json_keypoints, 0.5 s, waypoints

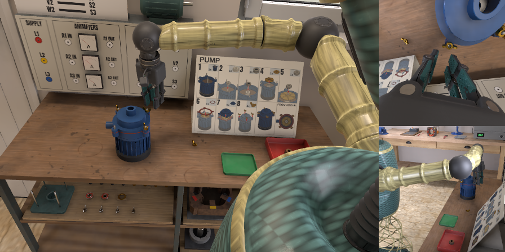R 760 23 170, 9 -10 -99, 77 64 0, 26. Base. Camera -17 257 693, 71 -35 -62, -38 -92 7
{"arm": {"points": [749.9, 35.5, 288.9, 742.6, 8.6, 169.9, 777.9, 38.1, 170.0]}, "base": [0.0, 0.0, 0.000]}

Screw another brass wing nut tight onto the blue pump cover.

{"arm": {"points": [747.1, 53.6, 289.6, 740.1, 26.6, 170.6, 774.9, 56.6, 170.6]}, "base": [-0.2, 0.0, 0.000]}
